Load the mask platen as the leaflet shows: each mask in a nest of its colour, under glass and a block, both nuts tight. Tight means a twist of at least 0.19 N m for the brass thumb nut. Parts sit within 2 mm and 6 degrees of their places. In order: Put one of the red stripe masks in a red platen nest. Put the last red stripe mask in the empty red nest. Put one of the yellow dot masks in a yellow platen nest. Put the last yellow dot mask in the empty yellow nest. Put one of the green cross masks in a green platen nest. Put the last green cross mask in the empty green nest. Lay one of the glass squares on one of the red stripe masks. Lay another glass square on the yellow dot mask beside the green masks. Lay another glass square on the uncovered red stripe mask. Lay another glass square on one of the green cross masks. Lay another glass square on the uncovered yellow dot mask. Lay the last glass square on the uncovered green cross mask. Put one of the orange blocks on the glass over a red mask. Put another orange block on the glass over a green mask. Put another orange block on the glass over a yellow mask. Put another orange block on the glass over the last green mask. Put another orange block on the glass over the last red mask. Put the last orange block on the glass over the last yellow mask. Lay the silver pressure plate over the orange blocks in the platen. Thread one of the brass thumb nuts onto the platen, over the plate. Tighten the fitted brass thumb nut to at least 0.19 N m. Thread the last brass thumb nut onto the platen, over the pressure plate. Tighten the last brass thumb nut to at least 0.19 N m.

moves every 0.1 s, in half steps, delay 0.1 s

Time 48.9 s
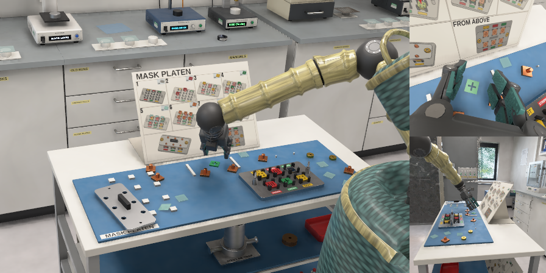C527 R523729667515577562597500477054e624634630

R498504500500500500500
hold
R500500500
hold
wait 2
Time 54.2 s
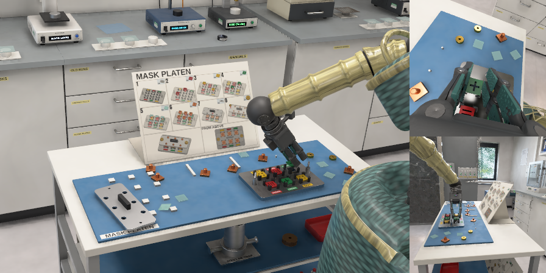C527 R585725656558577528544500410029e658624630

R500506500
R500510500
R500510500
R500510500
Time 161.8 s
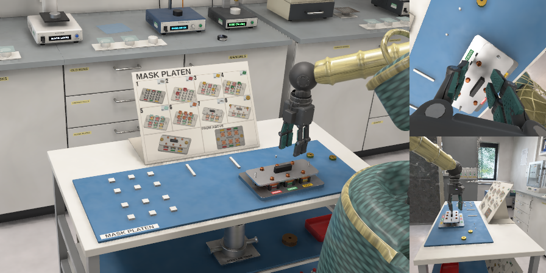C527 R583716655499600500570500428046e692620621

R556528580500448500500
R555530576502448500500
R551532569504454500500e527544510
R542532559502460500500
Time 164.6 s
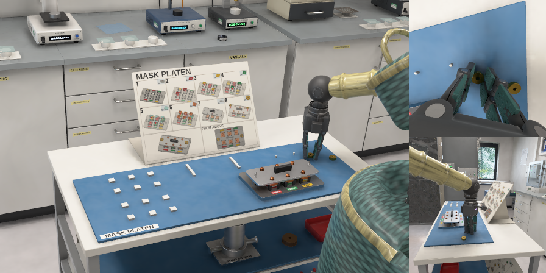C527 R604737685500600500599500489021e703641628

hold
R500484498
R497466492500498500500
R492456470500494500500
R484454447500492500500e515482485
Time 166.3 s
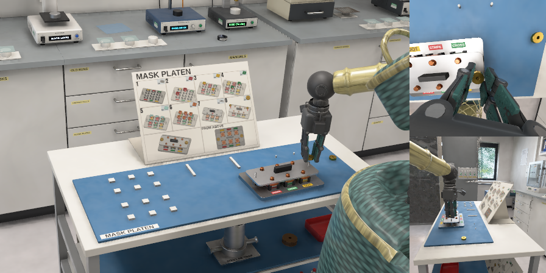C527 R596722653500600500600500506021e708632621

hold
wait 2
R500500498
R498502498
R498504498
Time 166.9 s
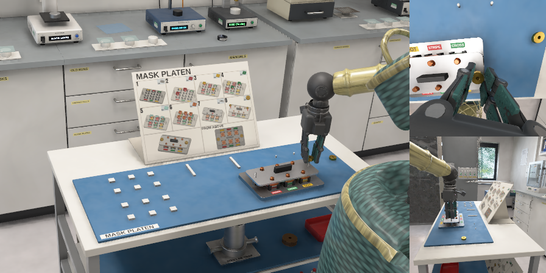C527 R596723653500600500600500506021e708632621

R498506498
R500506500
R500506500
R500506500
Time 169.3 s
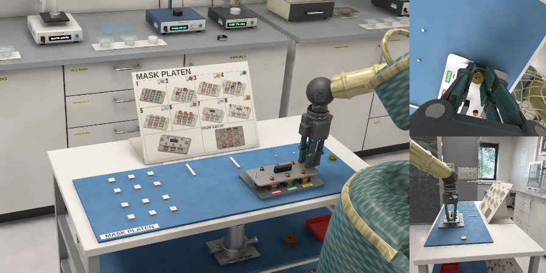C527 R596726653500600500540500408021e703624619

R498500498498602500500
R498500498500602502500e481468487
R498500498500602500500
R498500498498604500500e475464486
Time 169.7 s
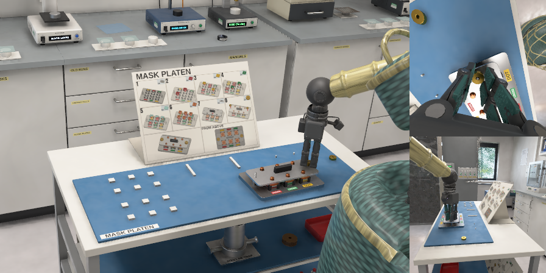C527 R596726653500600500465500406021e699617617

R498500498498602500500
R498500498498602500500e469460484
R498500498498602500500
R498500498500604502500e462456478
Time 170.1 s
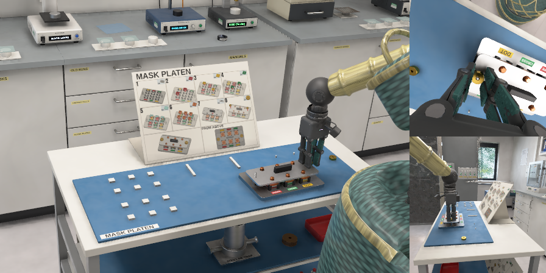C527 R596726653500600500409500458021e693608613

R498500498500602502500
R498500498498602500500e452456475
R498500498498602500500
R498500498500602500500e442454472
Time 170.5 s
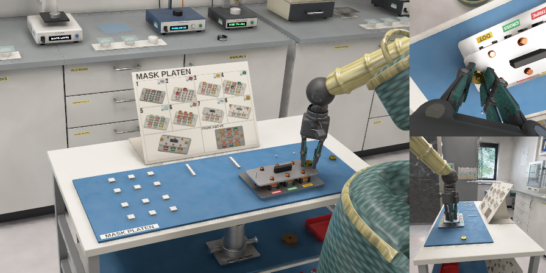C527 R596726653500600500406500533021e683598608

R498500498500602500500
R498500498500602500500e434456468
R498500498500600500500
R498500498500584500500
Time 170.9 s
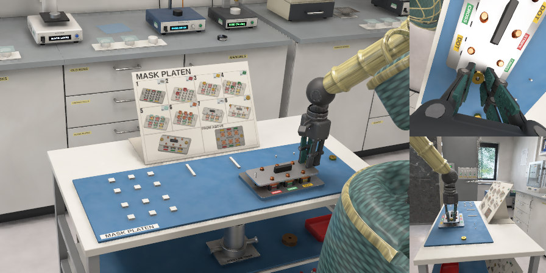C527 R596727653500600500456500590021e670588601

R498500498500566500500e450478477
R498500500500538500500
hold
hold
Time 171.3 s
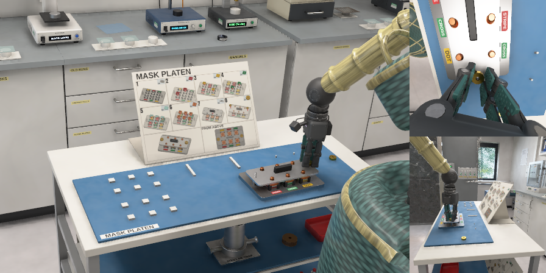C527 R596727653500600500495500600021e660583596

R498500500500498500510
R498500498500498500509
hold
hold
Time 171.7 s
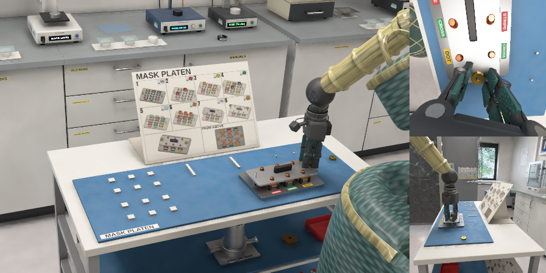C527 R596727653500600500494500600030e659583596

R500498500500496500500
R500498500500474500500
R500500500500446500500
R500502500500422500500e560532530
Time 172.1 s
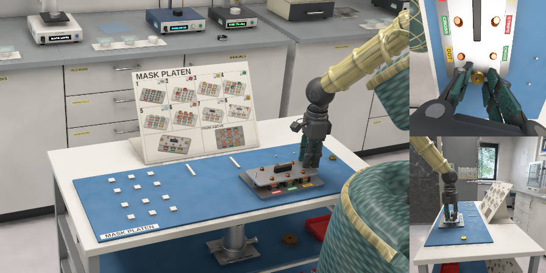C527 R596726653500600500481500598030e661583597

R500502500500404500500
R500500500500396500500e573546537
R498500498500396500500e569550535
R498500498502396500500e562552532
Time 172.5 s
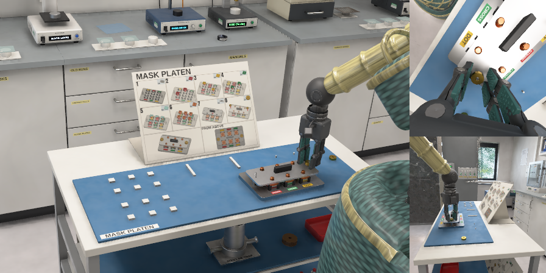C527 R596727653500600500415500553030e678594606

R500500500502396500500
R500500500500396500500e552550529
R500500500500396498500e548552529
R500502500500396500500
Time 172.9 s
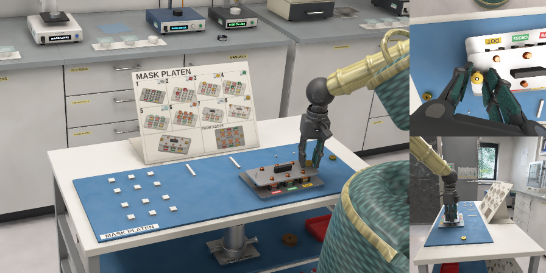C527 R596727653500600500401500486030e687602610

R500502498500394500500e538546522
R500500498502394500500e535546520
R498500500502396500500
R498502500500396500500e525542516
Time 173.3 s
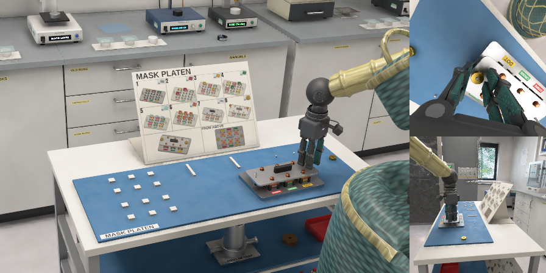C527 R596727653500600500441500420030e696612615

R498500500500396500500
R500500498500394500500e523538514
R500500498502394500500
R500502498502396500500e519536513
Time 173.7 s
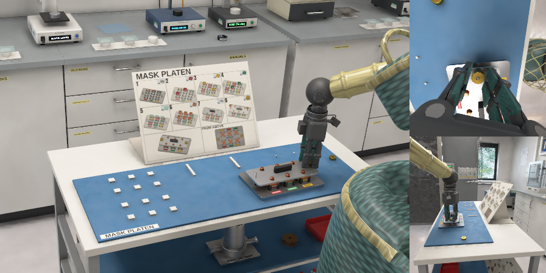C527 R596727653500600500516500401030e701621619

R498500500502396500500
R500500500500396500500e515532509
R500500500500396500500
R500502498500396500500e513530509
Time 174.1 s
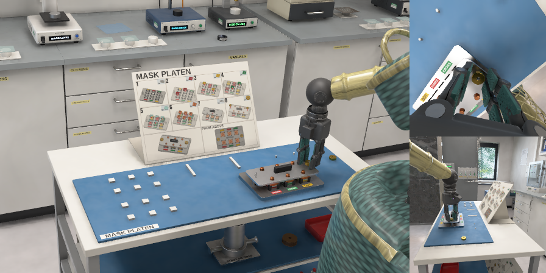C527 R596727653500600500581500441030e705628621

R498500498502394500500
R500500498502394500500e511526507
R500500500502398500500
R500500500500414500500e506520506
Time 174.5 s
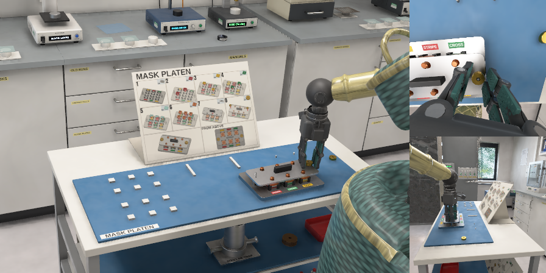C527 R596727653500600500597500526030e708634623

R500500500500434500500
R498500500500462500500
R498500498
hold
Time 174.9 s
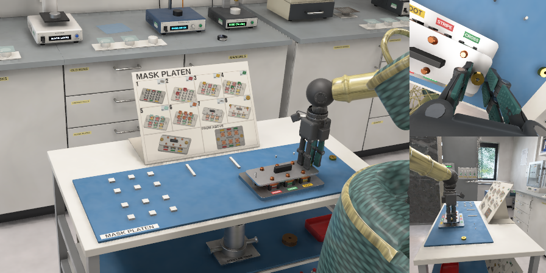C527 R596727653500600500584500555030e708636623

R500500498500500500481
hold
hold
hold
hold
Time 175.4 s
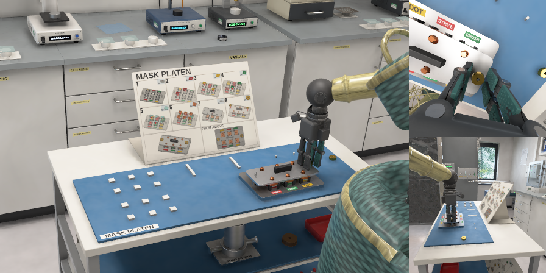C527 R596728653500600500583500555030e708636623

hold
hold
hold
R498498498500504500500
R498498498500528500500e498498500
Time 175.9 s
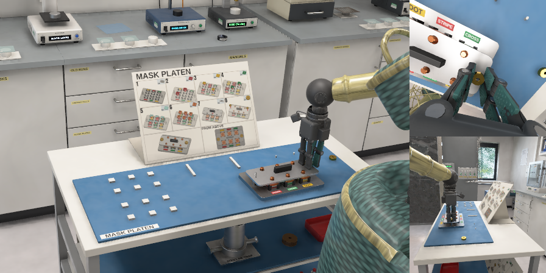C527 R596728653500600500584500555020e708636623

R498498498500554500500
R498498498500578500500e494486496
R498498498500594500500
R498498498500602500500e490478495
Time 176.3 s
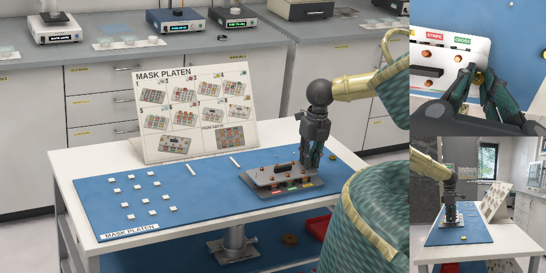C527 R596728653500600500598500521020e708634623

R498498498498606500500
R498498498498606500500e489474493
R498498498500606500500
R498498498500606500500e487472491
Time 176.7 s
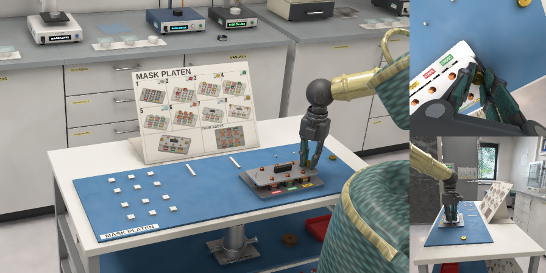C527 R596728653500600500584500446020e705629621

R498498498500606500500
R498498498500606502500e485470489
R498498498498606502500
R498498498498608500500e481466487
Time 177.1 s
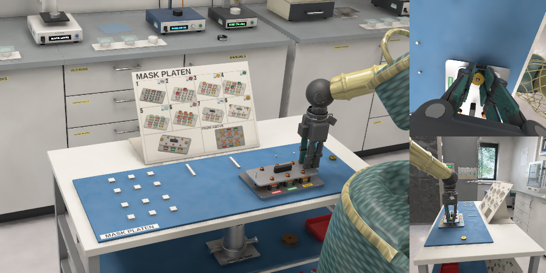C527 R596728653500600500520500402020e702623619

R498498498500608500500
R498498498500606500500e475462486
R498498498498606500500
R498498498498606500500e469458484
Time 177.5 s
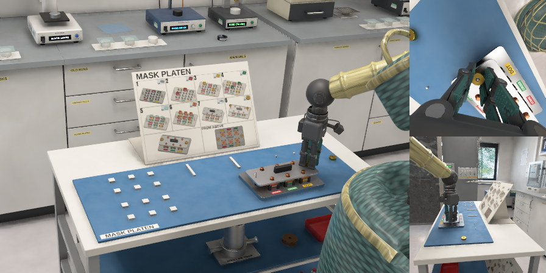C527 R596728653500600500443500418020e697615616

R498498498498606500500
R498498498500606500500e462456478
R498498498500608500500
R498498498498606500500e452452475
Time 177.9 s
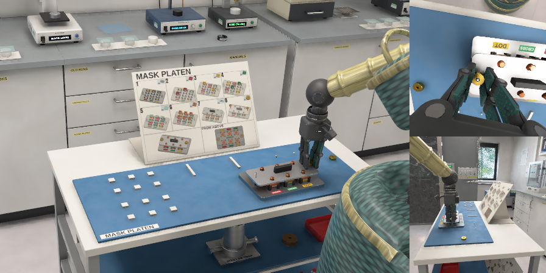C527 R596728653500600500401500484020e689605612

R498498498500606500500e448452475
R498498498500606500500
R498498498500606500500e436452468
R498498498500606500500
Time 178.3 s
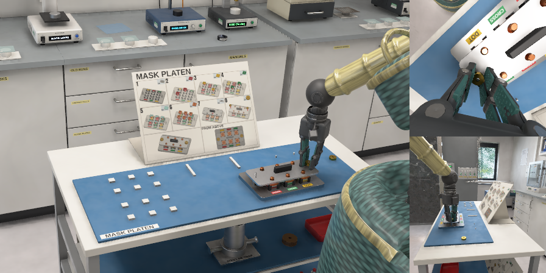C527 R596728653500600500420500560020e678595606

R498498498500606500500e427456465
R498498498500608500500
R498498498500604500500e421462463
R498498498500590500500e417468463
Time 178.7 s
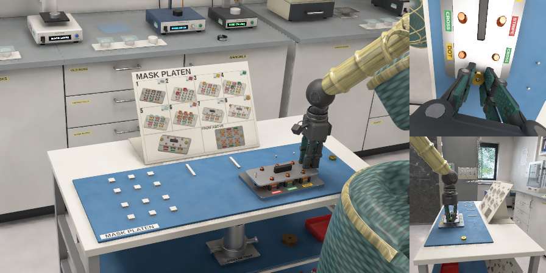C527 R596728653500600500488500599020e663585599

R498498498500570500500e405468456
R498498500500540500500
R498498500500514498500e467492486
hold
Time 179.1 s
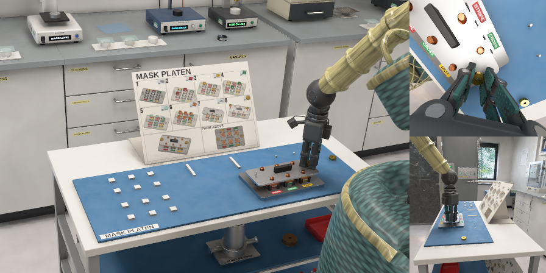C527 R596728653500600500540500592020e647579591

hold
R498498500500498500510
hold
hold
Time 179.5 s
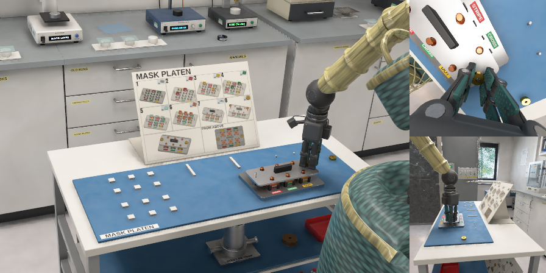C527 R596728653500600500541500591020e645579590

hold
R500500498500498500500
R500500498500476500500
R500500498500450500500
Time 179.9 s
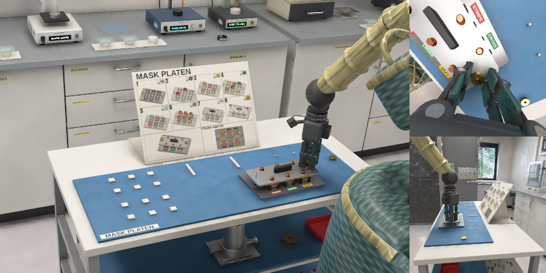C527 R596728653500600500540500592030e645579591

R500500500500424500500e558518526
R500500500502404500500e577528535
R500500500502396500500
R500500500500396498500e579538539
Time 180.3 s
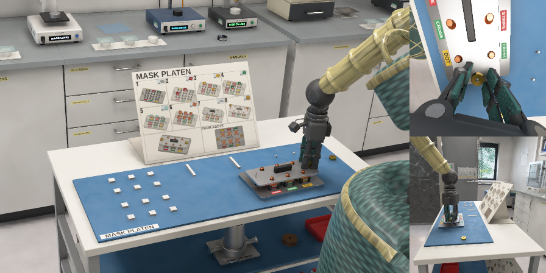C527 R596728653500600500488500599030e657582596

R500500500500396498500
R500500500500396500500e575544535
R500500498500396500500
R500500498500394500500e568550531
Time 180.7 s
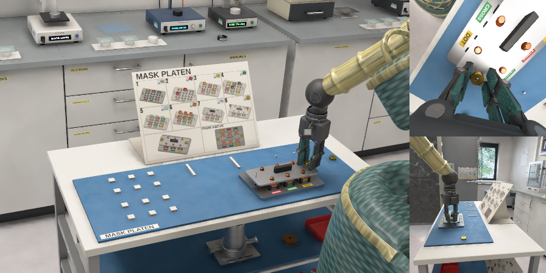C527 R596728653500600500421500561030e673591604

R498500500500396500500
R500500500500396500500e556552528
R500498500502396500500
R500500498502396500500e548550525
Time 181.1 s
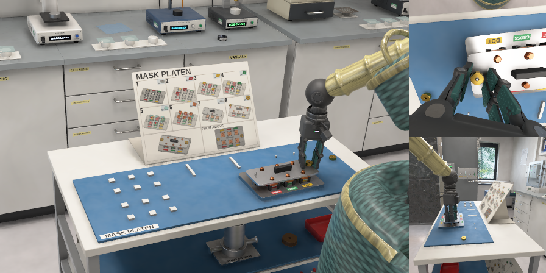C527 R596728653500600500401500486030e686602610

R498500498500396500500
R498500500500396500500e536546522
R498500500500394500500
R500500498500394500500e529542516
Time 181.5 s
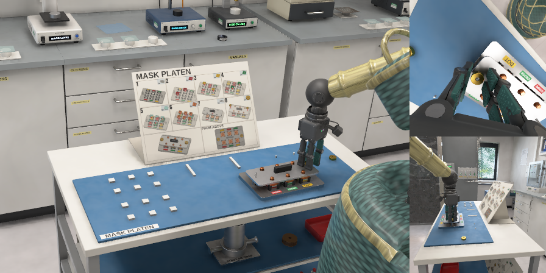C527 R596728653500600500440500420030e695612615

R500498498502396500500
R500500500502396500500e523538512
R498500500500394500500
R498500500500396500500e519536513
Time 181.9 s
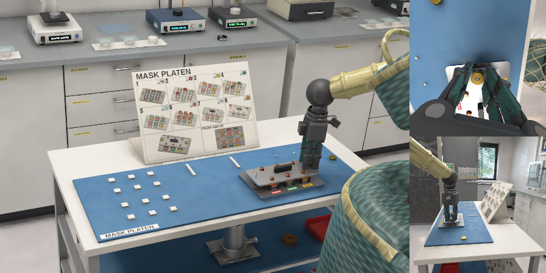C527 R596727653500600500525500403030e702622619

R500498500502396500500
R500500498502396500500e515534511
R500500498500394500500
R500500500500398498500e513528509
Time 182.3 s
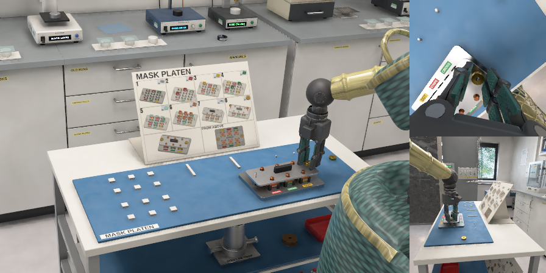C527 R596727653500600500581500442030e705627621

R498498500502412500500
R498500498500430500500
R500500498500458500500
hold
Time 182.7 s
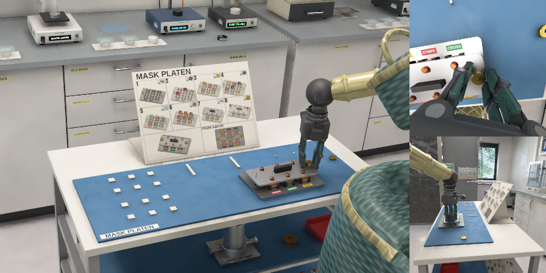C527 R596727653500600500600500508030e707632622

hold
R498498498500500500482
hold
R500500500
